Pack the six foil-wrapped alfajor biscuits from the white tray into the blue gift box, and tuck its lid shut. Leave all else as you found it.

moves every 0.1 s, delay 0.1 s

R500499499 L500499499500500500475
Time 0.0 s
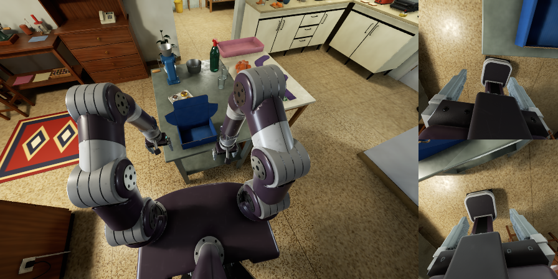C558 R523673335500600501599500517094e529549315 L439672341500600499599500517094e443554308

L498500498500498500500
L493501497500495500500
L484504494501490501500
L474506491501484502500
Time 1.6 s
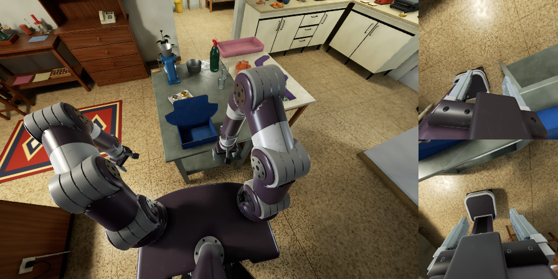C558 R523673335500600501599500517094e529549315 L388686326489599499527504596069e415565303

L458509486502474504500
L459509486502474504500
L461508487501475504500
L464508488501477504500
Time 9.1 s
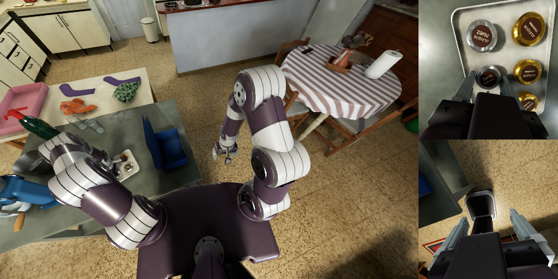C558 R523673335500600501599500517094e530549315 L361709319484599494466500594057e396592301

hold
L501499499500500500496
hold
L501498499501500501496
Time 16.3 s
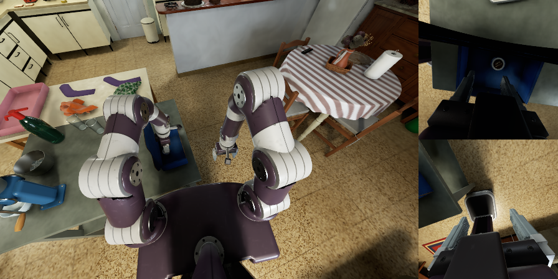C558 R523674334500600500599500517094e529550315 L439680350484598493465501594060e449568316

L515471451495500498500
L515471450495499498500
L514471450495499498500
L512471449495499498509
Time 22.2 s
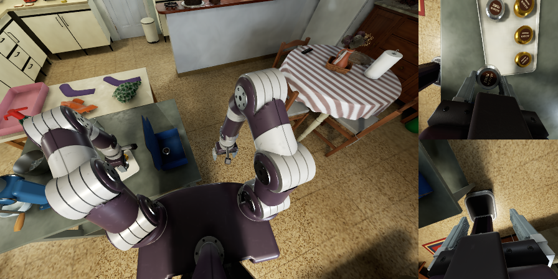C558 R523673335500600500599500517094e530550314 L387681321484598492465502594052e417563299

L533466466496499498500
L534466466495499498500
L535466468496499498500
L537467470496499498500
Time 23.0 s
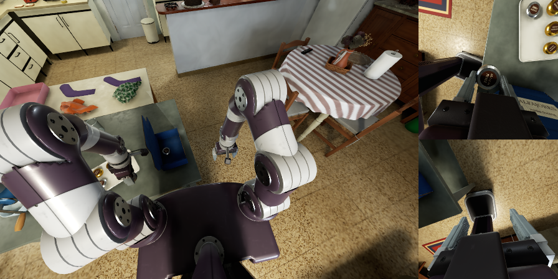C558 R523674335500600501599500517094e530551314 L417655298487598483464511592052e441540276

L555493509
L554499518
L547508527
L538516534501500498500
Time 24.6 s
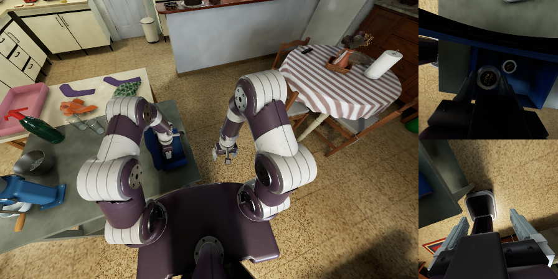C558 R523674334500600501599500517094e530551313 L441686344484598493465501594052e451569315

L500499500501500500500
hold
hold
hold
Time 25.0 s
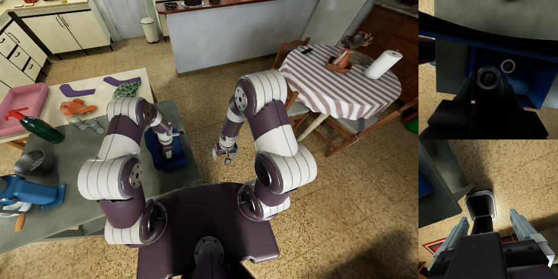C558 R523674335500600501599500517094e530551313 L441687345484599494465500594052e451569315

hold
L500499498
hold
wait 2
L498505498
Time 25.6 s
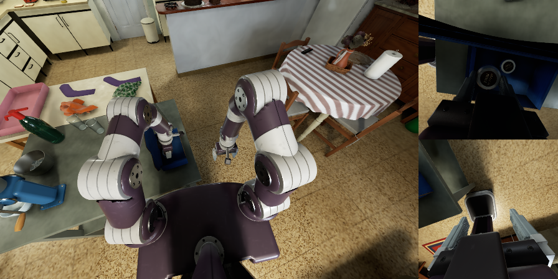C558 R523674335500600501599500517094e530551313 L441687345484598494465500594052e451569315

L496513497
L493525496
L492534496501500501500
L493540496
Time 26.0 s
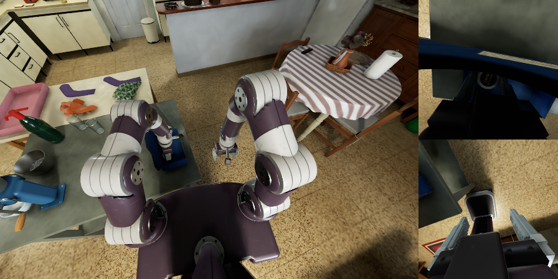C558 R523674335500600501599500517094e530551313 L439695344484598493465501594052e449574318

L497540497
L499531498
L500519499501500500510
L500508499501500500507
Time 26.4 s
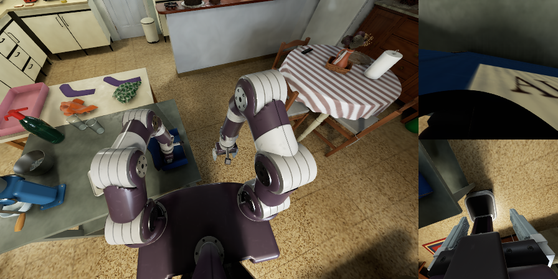C558 R523674334500600501599500517094e530551313 L438709343483598494465500594052e448587322

hold
hold
hold
hold
L502492500
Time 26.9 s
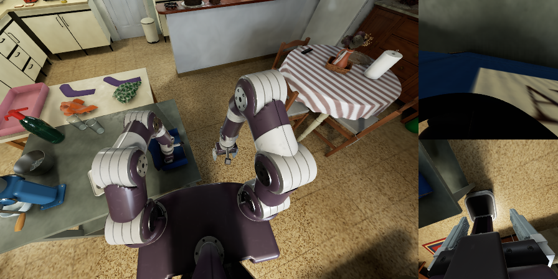C558 R523674335500600501599500517094e530551313 L437711343483598494465500594059e448589322

L503484501
L505470502
L507458501
L510449498499500500500
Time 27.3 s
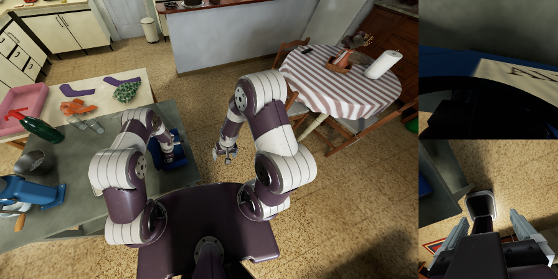C558 R523674334500600500599500517094e530551313 L439704344483598495465499594059e449583320

L511446494498500499500
L511447483497500499500
L511451471496499498500
L511453464495499498500
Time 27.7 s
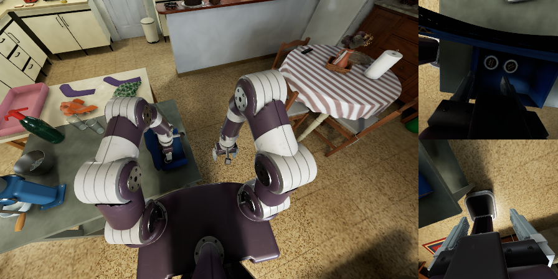C558 R523674335500600500599500517094e530551313 L443683341484598494465500594059e452565312

L510454462494499498500
L508455461494499498500
L505456460494499498509
L494459460494499498500
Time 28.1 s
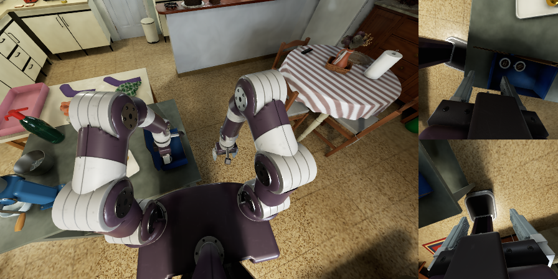C558 R523674335500600500599500517094e530551313 L447664327486598488464507593059e453549296

Re500500499 L481466460495499498500e490475463
L465477464496499499500
L453487470
L447497478
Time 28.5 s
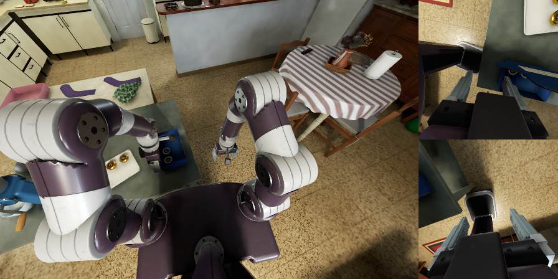C558 R522675335500600500599500517094e530551313 L442651313489598483464512592068e449539280

L444504486
L444512496500501502500
L445518505
L450524515501501503500
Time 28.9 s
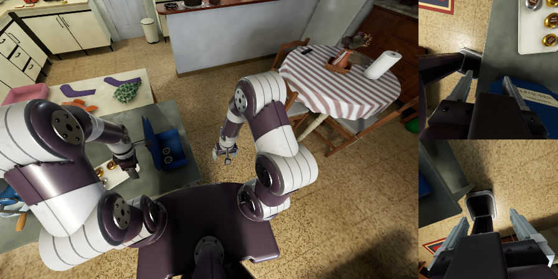C558 R523675335500600501599500517094e530551314 L417652305490598482464513592068e440540279

L454528522502500503500
L459531528503500503500
L462531530503501503500
L464532532503501502500
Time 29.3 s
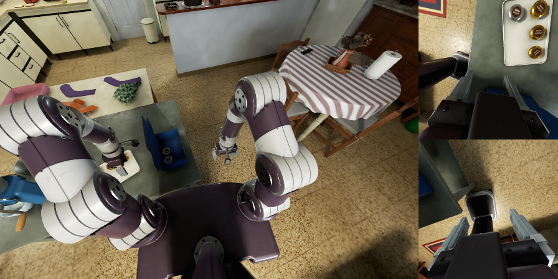C558 R523675335500600501599500517094e530551313 L398663314489598484464511592068e427550291

L464532532504501502500
L464533532504501502500
L464533532504501503500
L465532532
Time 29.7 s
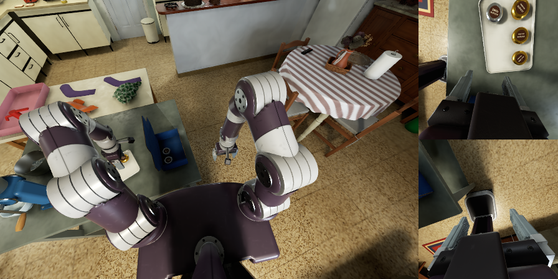C558 R523675335500600501599500517094e530551313 L383677327487598488464507593068e415564302

L465532532503501502500
L467530530504501502500
L470527527504501502500
L478520520
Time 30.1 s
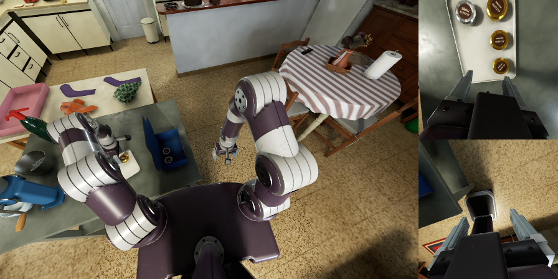C558 R523675335500600501599500517094e530551313 L369691341486599491465504594068e407582310

L487513512502500502500
L494505505
hold
hold
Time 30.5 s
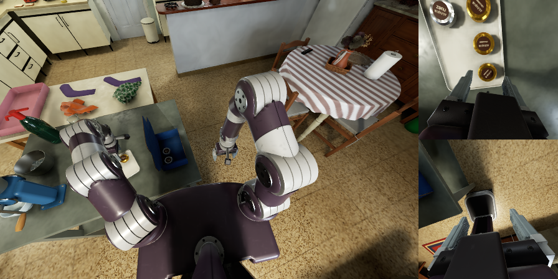C558 R523675334500600501599500517094e531551313 L362697347484598493465501594068e404592312

hold
Re502502496 L502505501
L504513502
L505523501
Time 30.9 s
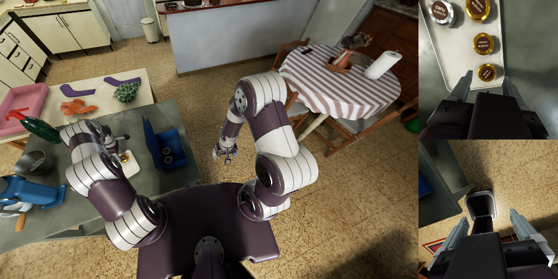C558 R523674335500600501599500517094e531551312 L362697347484598494465500594068e404592313

L504528502501500500496
L503527500
L502518500500500500496
L501508499
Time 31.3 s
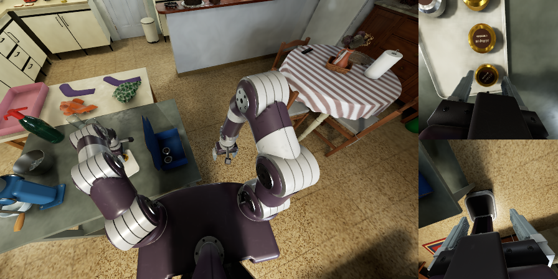C558 R523673335500600501599500517094e531550312 L363707348484599494465500594064e403600314

L501502499501500500496
hold
L501498499500500500496
hold
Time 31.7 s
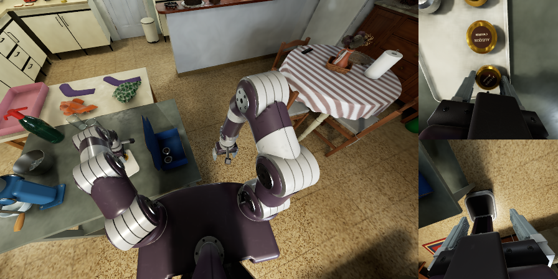C558 R523673335500600501599500517094e531550312 L363709348484599494465500594056e403603314

L501499500500500501496
hold
L501499499500500500496
hold
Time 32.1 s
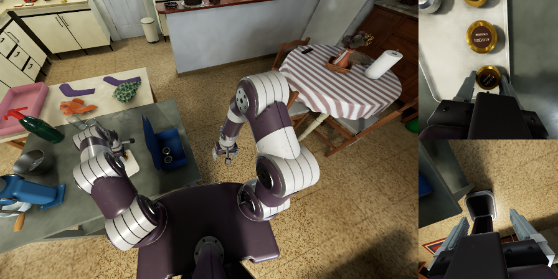C558 R523673335500600501599500517094e531550312 L363709348484598494465500594053e403603314

hold
L501492499
L502483499
L503470498
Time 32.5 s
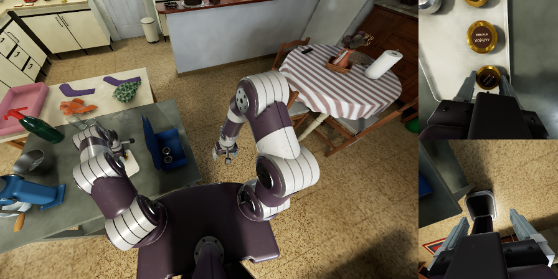C558 R523673335500600501599500517094e531550312 L363709348484599494465500594053e403602314

L505460494499500500500
L510453486
L517453478498500499500
L524457470497500499500
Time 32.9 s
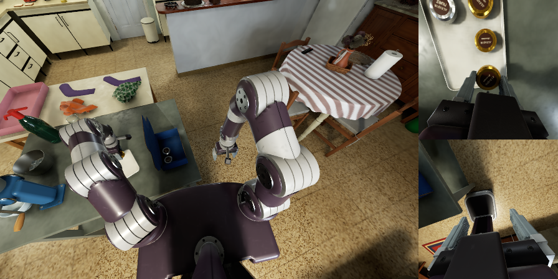C558 R523673334500600500599500517094e531550312 L365694345483598494465500594053e406587311

L528464465496499498500
L530467462496499498500
L530467462
L531467461497499498500
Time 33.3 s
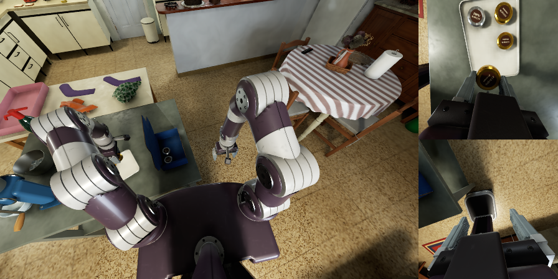C558 R523673335500600500599500517094e531550312 L376678332484598491465503594053e412568303

L531468461496499498500
L531468461496499498500
L531468462496499498500
L533468464496499498500
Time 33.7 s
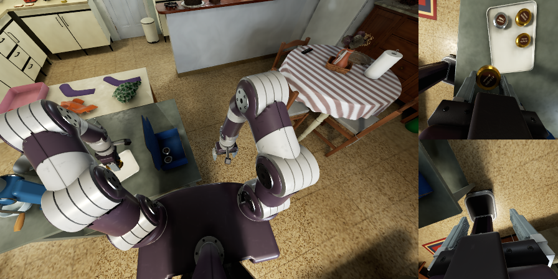C558 R523673335500600500599500517094e531550312 L388665317486598487464507593053e422553292

L537470467
L543473474497500498500
L549477482497500498500
L553483493497499498500
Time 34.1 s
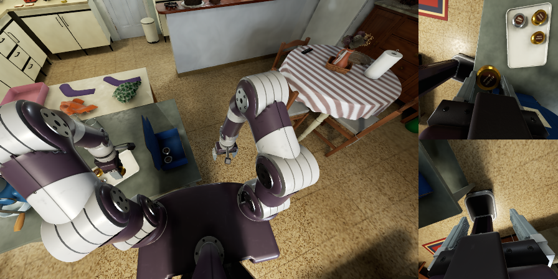C558 R523673335500600500599500517094e531550312 L403653304487598484464510593053e435542279

L555489502
L555494511
L555498516
L555500519
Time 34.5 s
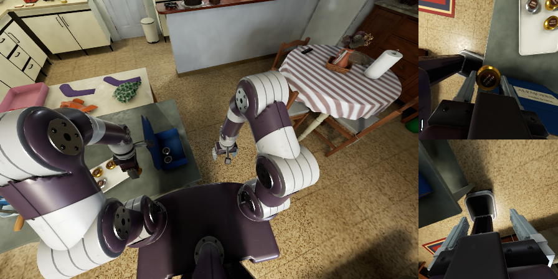C558 R523673335500600501599500517094e530550312 L424648304487597481463513592053e445538274

L553501521
L548505527501500498500
L540510534
L524518541502500499500
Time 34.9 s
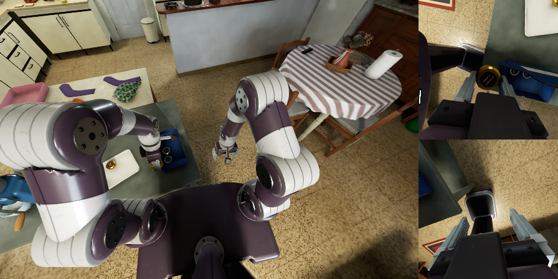C558 R523673335500600501599500517094e530550312 L445649313487597481463513592053e452540280

L508523546503500500500
L493527547504501500500
L484528546504501500500
L480528545504501501500
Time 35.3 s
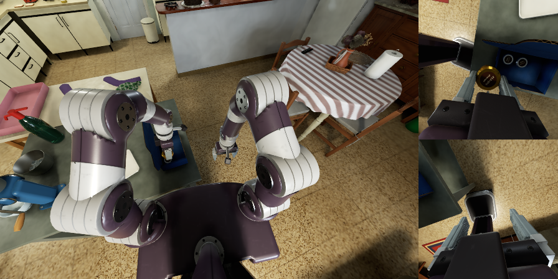C558 R522673335500600501599500517094e530550312 L451656329487598483464512592053e454548297

L479527544504501502500
L479527545505500502500
L478528545505500501500
L478528545504501501500
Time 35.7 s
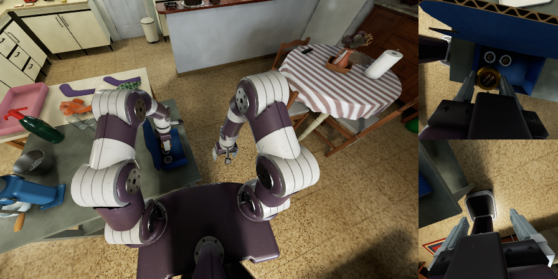C558 R523673335500600501599500517094e530550312 L443668348486598486464508593053e451561312

L479527544504501502500
L480525541504501502500
L483523536504501501500
L487516526
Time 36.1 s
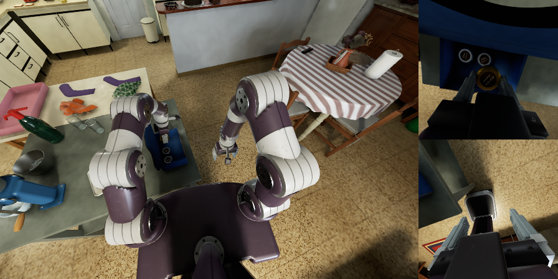C558 R523673334500600501599500517094e530550312 L434681368484598491465503594053e446577323

L492510516503500501500
L496504507
hold
L500499500
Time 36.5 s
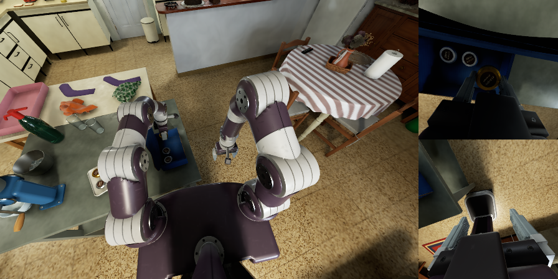C558 R523673334500600501599500517094e531550311 L430686376484598494465500594053e444584327

hold
L500500500
L498504499
L495511498
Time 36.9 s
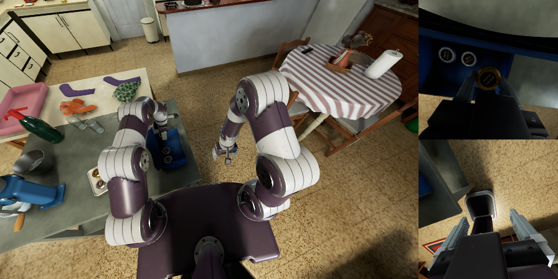C558 R523673334500600501599500517094e530550312 L430686376484598494465500594053e444585327

L492524498
L490535498
L493541498500501500500
L497541499
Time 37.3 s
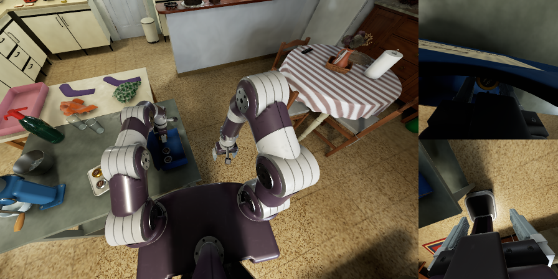C558 R523673335500600501599500517094e530550312 L427694376484598494465500594053e442592329

L499531499
L500519499501500500510
L500507499501500500507
L500502499
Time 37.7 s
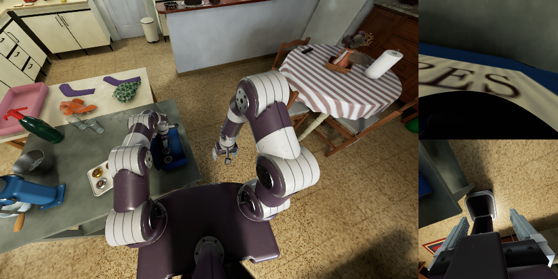C558 R523673334500600501599500517094e531550311 L426709376484598494466501594063e441604331

hold
hold
hold
L502492500
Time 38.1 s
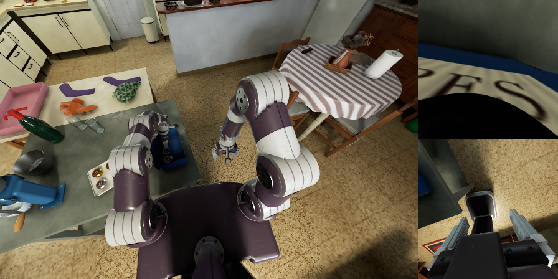C558 R523673334500600501599500517094e530550312 L426710376484598494466500594060e441604331

L503484500
L505471501
L507459501
L509451499
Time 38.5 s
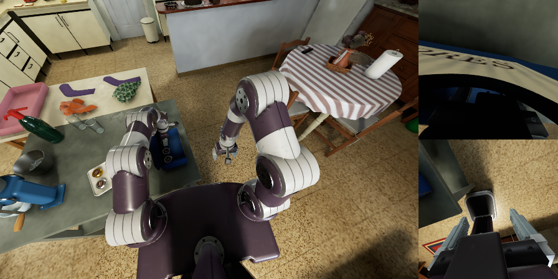C558 R523673334500600500599500517094e531550311 L427702376484598494466500594060e442599330

L511449493
L513455479498499499500
L514461465497499499500
L515467456496499499500
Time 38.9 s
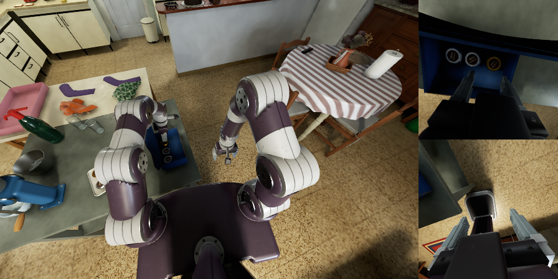C558 R523673334500600500599500517094e530550311 L432683371484599494465501594060e445581325

L516470452496499499500
L516471451496499499500
L516471451496499499500
L517471451496499498500
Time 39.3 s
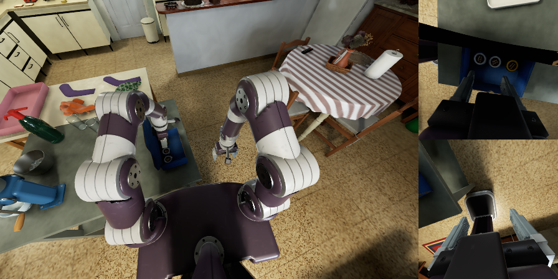C558 R523673335500600500599500517094e530550312 L438670352485598490465504593060e448564314

L517471451496499498500
L516471450495499499500
L514471450495499499509
L508472449496499499500
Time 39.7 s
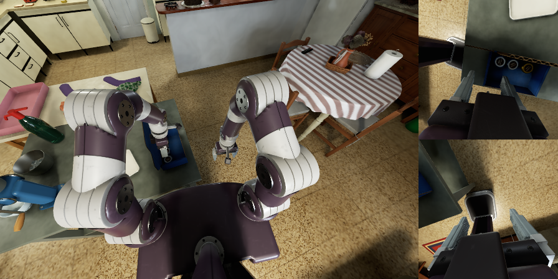C558 R523673335500600500599500517094e530550312 L445658332487598486464509593060e451550299

L500474450496499498500
L484479454
L468485461
L455494471498500500500
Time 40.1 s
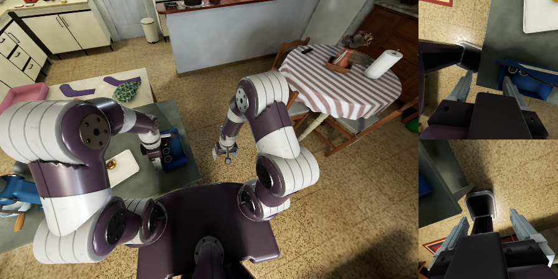C558 R522673335500600500599500517094e530550312 L441649313489598483463512592069e450540281

L448502481
L445510491499500501500
L445515499500500502500
L447520505501500503500
